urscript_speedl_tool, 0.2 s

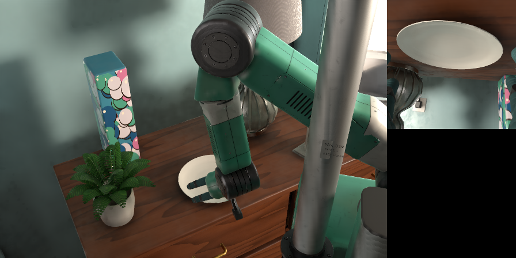R 33 773 791, -12 72 68, -95 12 -30, 126, tips 18 -74 146, 18 73 147, -18 74 147, -18 -74 147. Camera 854, -3 60 80, 100 4 0

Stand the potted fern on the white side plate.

speedl(in_tool([0.038, 0.188, -0.018, -0.51, -0.24, -0.44]), a=5)
rq_move(0)
set_thumb([0.000, 0.000, 0.000])
set_index([0.000, 0.000, 0.000])
set_middle([0.000, 0.000, 0.000])
set_ring([0.000, 0.000, 0.000])
